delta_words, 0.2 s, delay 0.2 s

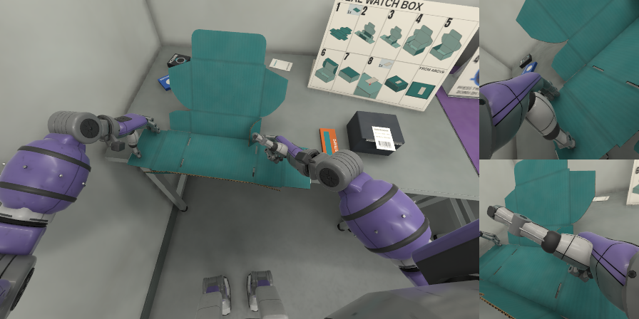R 52 489 281, -74 68 -3, 4 9 100, 41, tips 123 19 41, 29 110 121, 5 40 64, -10 37 59. L -297 522 366, 0 100 2, -34 2 -94, 86, tips 15 3 125, 21 -98 126, 4 -97 126, -12 -98 121. Base. Head -6 60. Camera 1389, 0 87 50, 100 0 0

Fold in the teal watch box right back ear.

R right 21 up 4 near 2 tipleft 1t500500500i500501500m500500500r500500500 L down 11 near 3 tipnear 1 close 15t501493501i500501500m500502500r500500500
